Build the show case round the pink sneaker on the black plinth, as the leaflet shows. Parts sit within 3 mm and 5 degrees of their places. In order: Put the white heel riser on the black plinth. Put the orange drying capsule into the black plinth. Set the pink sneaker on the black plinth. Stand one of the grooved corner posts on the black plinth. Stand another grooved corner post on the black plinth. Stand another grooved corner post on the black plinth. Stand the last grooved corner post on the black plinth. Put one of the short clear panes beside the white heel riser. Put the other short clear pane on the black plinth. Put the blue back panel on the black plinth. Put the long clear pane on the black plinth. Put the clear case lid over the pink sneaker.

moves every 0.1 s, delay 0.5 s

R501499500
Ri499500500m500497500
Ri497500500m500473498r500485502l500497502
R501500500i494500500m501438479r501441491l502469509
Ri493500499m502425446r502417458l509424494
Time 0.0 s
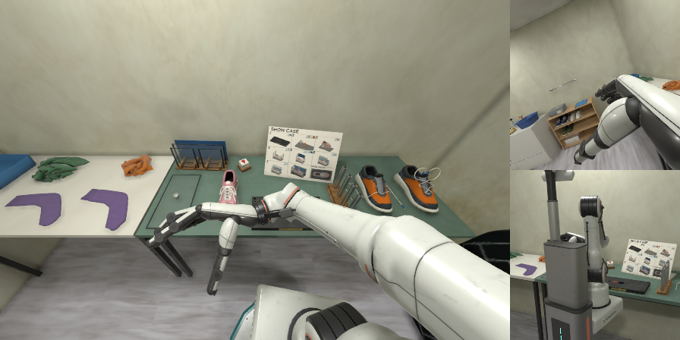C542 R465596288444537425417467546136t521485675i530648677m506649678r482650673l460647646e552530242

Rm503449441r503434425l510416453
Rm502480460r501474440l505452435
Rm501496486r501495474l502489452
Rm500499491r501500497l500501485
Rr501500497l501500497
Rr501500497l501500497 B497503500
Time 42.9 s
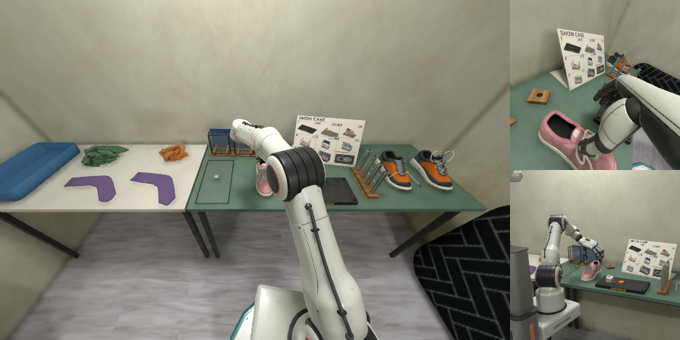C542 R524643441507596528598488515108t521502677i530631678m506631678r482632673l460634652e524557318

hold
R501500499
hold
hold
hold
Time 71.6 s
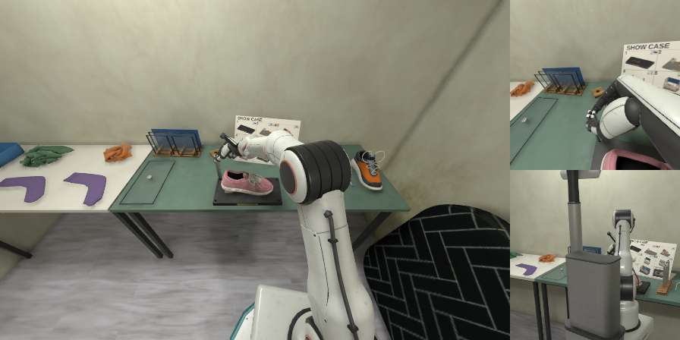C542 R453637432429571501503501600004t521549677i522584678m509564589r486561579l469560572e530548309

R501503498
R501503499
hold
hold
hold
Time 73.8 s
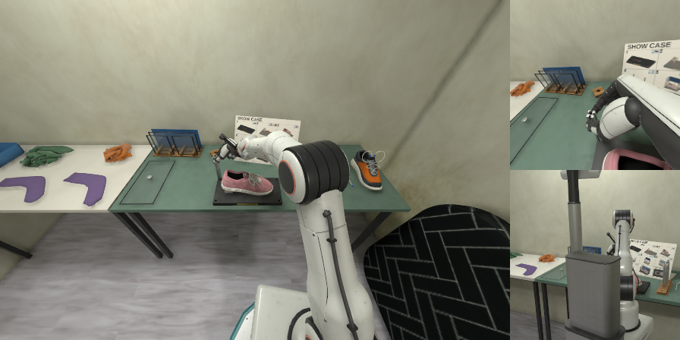C542 R452638431429571501503501600004t521549677i522584678m509564589r486561579l469560572e529548310

hold
R501498498
hold
R501499499
R501501500
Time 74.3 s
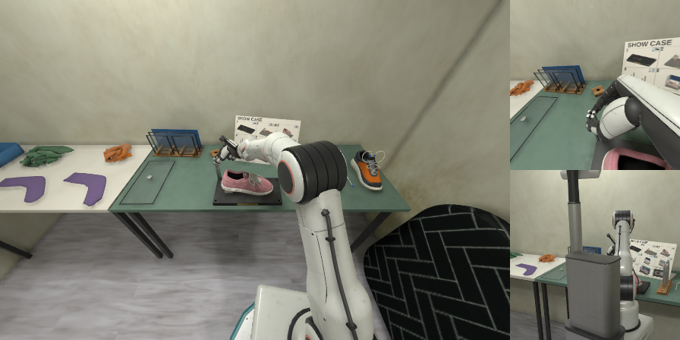C542 R452641432429571501503501600004t521549677i522584678m509564589r486561579l469560572e529549311

R502503500
R502503499
R502503499
Rt500512496
R501500499
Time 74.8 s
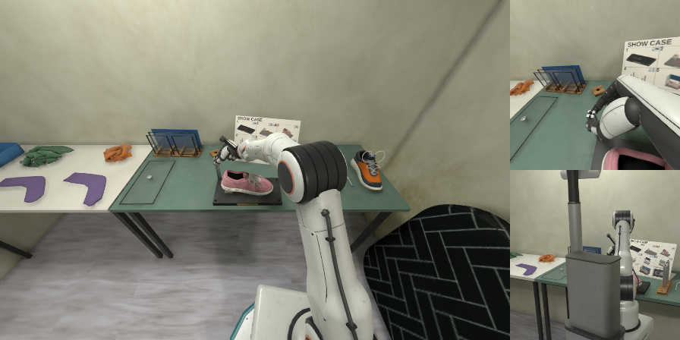C542 R452641432429571502503501600004t521549677i522584678m509564589r486561579l469560572e529549311

hold
hold
Rt500506498i501494498
Rt500500501i500499500
Rt500499500i500501500
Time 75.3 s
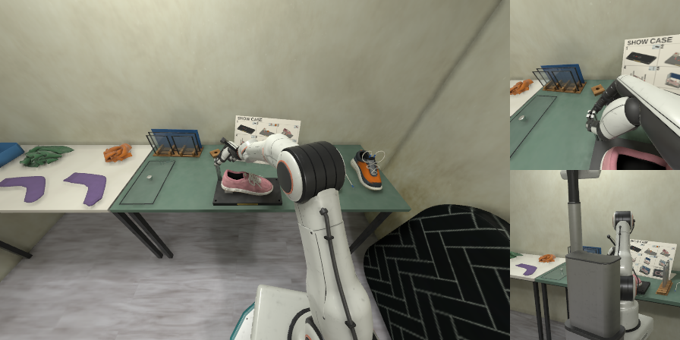C542 R453643432429571501503501600004t521549676i522584678m509564589r486561579l469560572e529550312

Rt500499500i500502500
Rt500498499
Rt500498500i499503500
Rt500492500i499508500m500498506r500498505l501498505
Rt500492500i499508500m500499506l500498504
Rm500499511r500498509l501497508
Rm499500506r500498507l500499505
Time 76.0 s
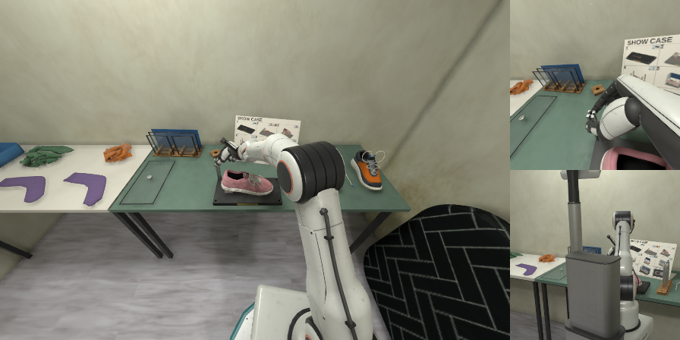C542 R453643432429571502503501600007t521547677i522587678m509564589r486561579l469560572e529550312

Rm499501505r500500505l500500504
Rm500500503r500500503l501500502
Rm500500503r500500503l501500502
Rm500500503l501500502
Rm500500503r500499502l500499502
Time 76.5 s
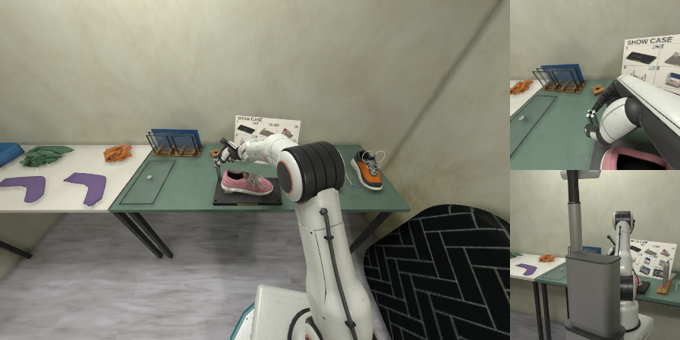C542 R453643432429571501503501600020t521538676i521596678m509562599r486558588l469556579e529550312

hold
Rm500500502l501499501
R501496499
R501490499
R501483499
R501477499
R506474498
R515474497
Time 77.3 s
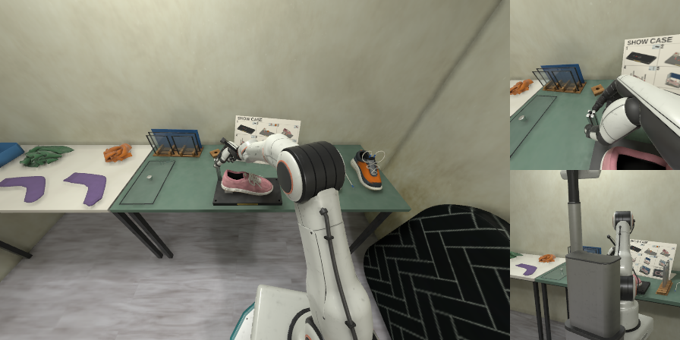C542 R453643432429571502503501600020t521538676i521596678m509562605r486557594l469555584e529550312

R528476497
R539481496
R548486496
R551489495
R552491495
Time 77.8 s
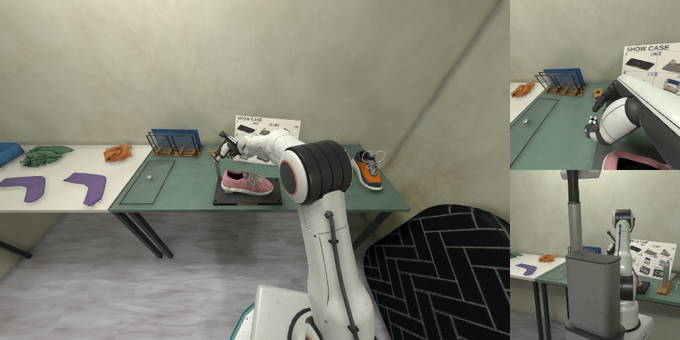C542 R453634432429571502503501600020t521538676i521596678m509562605r486557594l470555584e530547308

R553492495500499500500
R554493495
R554494494
R554495495
R553496495500499500500
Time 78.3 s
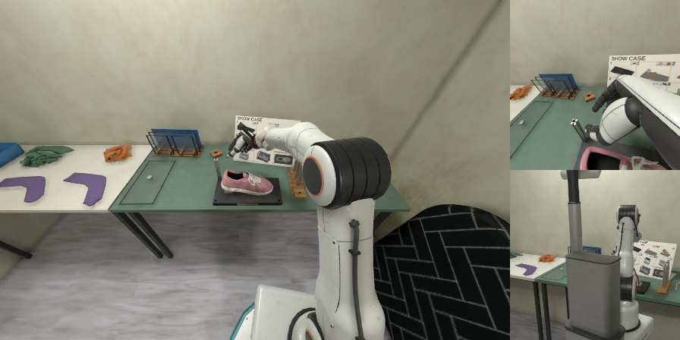C542 R474625430429571502504501600020t521538676i521596678m509562605r486557594l470555584e539541302

R554496495
R555496495
R555497495
R554498495
R554498495500499500500
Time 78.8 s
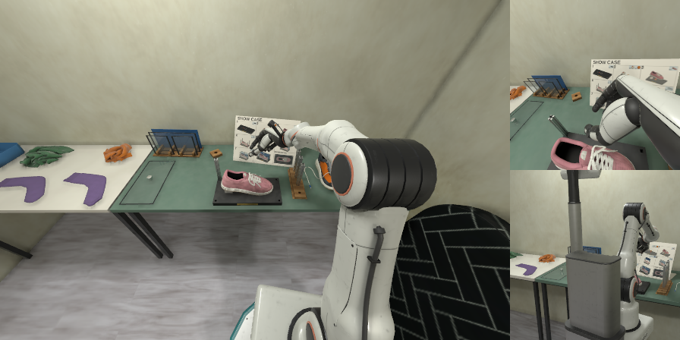C542 R503622428429571502504500600020t521538676i521596678m509562605r486557594l470555584e548539298

R554499495
R554501496
R552502496500499500500
R548506495
R541510496
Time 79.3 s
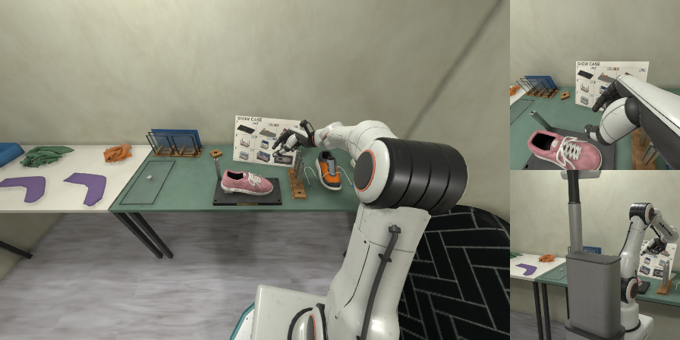C542 R532620425429571502503500600020t521538676i521596678m509562605r486557594l470555584e557539298

R529514497
R516519498
R506518498
R501514499
R500507499
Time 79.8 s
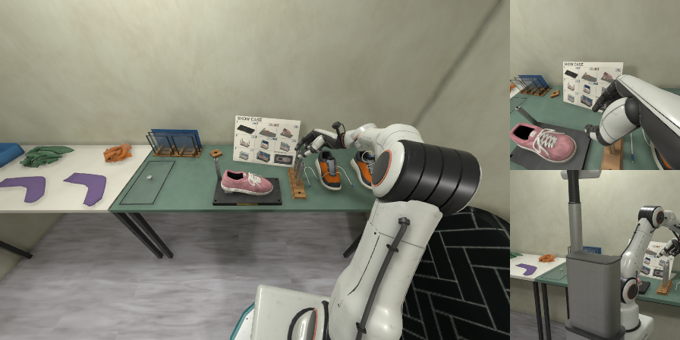C542 R560622423429571502502500600020t521538676i521596678m509562605r486557594l470555584e568543301

hold
hold
hold
hold
hold
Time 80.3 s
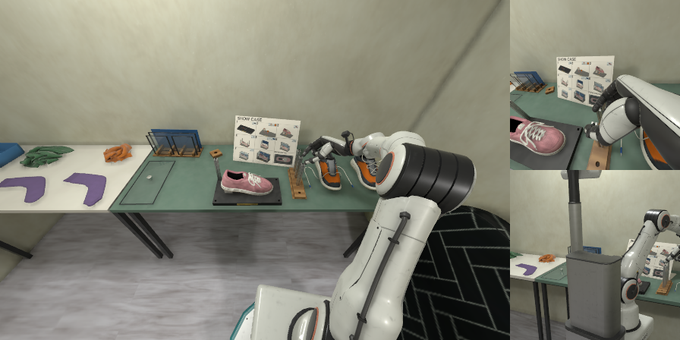C542 R569630423429570501502500600020t521538676i521596678m509562605r486557594l470555584e573547305

R499500499
hold
R499499499
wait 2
R499504499
R499510498
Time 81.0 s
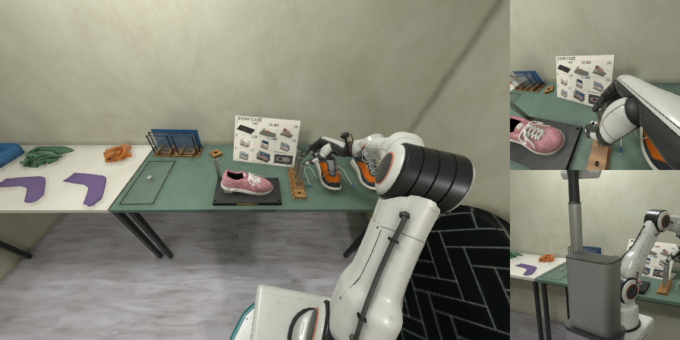C542 R569631423429571501502500600020t521538676i521596678m509562605r486557594l470555584e573547305

R499516497
R499519498
R499520498
R499518498
R500512499
R500507499
